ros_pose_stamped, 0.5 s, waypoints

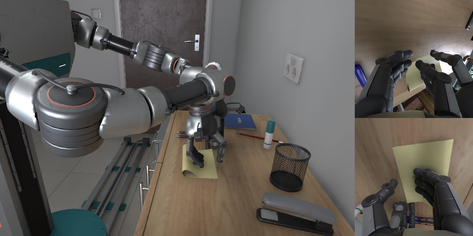R 630 -112 18, 14 0 -99, -99 0 -14, 37, tips 0 -45 145, 23 8 146, 0 9 146, -23 9 146. L 666 -39 31, 2 -54 -84, -1 -84 54, 7, tips 0 12 145, 23 -11 146, 0 -12 148, -23 -20 151. Base. Camera 597 -719 397, -7 92 -38, 100 9 2
right_pose: {position: {x: 0.6299, y: -0.1122, z: 0.0183}, orientation: {x: -0.704, y: 0.707, z: -0.047, w: 0.050}}
right_gripper: {position: 0.0367}
right_thumb: {thumb_x: 0.0000, thumb_y: -0.0454, thumb_z: 0.1453}
right_index: {index_x: 0.0230, index_y: 0.0083, index_z: 0.1459}
right_middle: {middle_x: 0.0000, middle_y: 0.0091, middle_z: 0.1459}
right_ring: {ring_x: -0.0230, ring_y: 0.0087, ring_z: 0.1460}
left_pose: {position: {x: 0.6664, y: -0.0393, z: 0.0311}, orientation: {x: 0.960, y: -0.003, z: 0.013, w: 0.281}}
left_gripper: {position: 0.0068}
left_thumb: {thumb_x: 0.0000, thumb_y: 0.0124, thumb_z: 0.1445}
left_index: {index_x: 0.0230, index_y: -0.0112, index_z: 0.1464}
left_middle: {middle_x: 0.0000, middle_y: -0.0121, middle_z: 0.1475}
left_ring: {ring_x: -0.0230, ring_y: -0.0205, ring_z: 0.1505}
base: {forward: 0.0000, left: 0.0000, turn_left: 0.000}

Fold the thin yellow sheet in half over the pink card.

right_pose: {position: {x: 0.6312, y: -0.1128, z: 0.0128}, orientation: {x: -0.704, y: 0.707, z: -0.047, w: 0.048}}
right_gripper: {position: 0.0382}
right_thumb: {thumb_x: 0.0000, thumb_y: -0.0450, thumb_z: 0.1454}
right_index: {index_x: 0.0230, index_y: 0.0098, index_z: 0.1467}
right_middle: {middle_x: 0.0000, middle_y: 0.0101, middle_z: 0.1469}
right_ring: {ring_x: -0.0230, ring_y: 0.0095, ring_z: 0.1470}
left_pose: {position: {x: 0.6512, y: -0.0464, z: 0.0466}, orientation: {x: 0.955, y: 0.000, z: -0.002, w: 0.298}}
left_gripper: {position: 0.0061}
left_thumb: {thumb_x: 0.0000, thumb_y: 0.0126, thumb_z: 0.1450}
left_index: {index_x: 0.0230, index_y: -0.0111, index_z: 0.1468}
left_middle: {middle_x: 0.0000, middle_y: -0.0115, middle_z: 0.1470}
left_ring: {ring_x: -0.0230, ring_y: -0.0117, ring_z: 0.1468}
base: {forward: 0.0001, left: 0.0000, turn_left: 0.000}
